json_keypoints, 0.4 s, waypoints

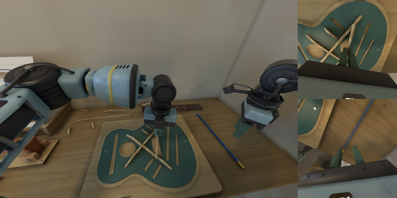R 494 -267 109, 0 0 -100, 88 -47 0, 33. L 470 20 56, -2 0 -100, 3 -100 -1, 6. Base. Camera 208 15 410, 81 14 -57, 17 -99 0
{"right": {"points": [493.3, -267.4, 228.7, 470.4, -254.6, 108.7, 517.1, -279.2, 108.8]}, "left": {"points": [472.4, 19.2, 176.1, 470.4, 6.9, 56.1, 469.7, 32.7, 56.2]}, "base": [0.0, 0.0, 0.000]}

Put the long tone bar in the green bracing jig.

{"right": {"points": [502.9, -330.6, 244.3, 480.0, -317.8, 124.3, 526.7, -342.5, 124.4]}, "left": {"points": [488.7, -24.2, 149.8, 486.5, -34.6, 29.9, 486.5, -14.6, 29.8]}}
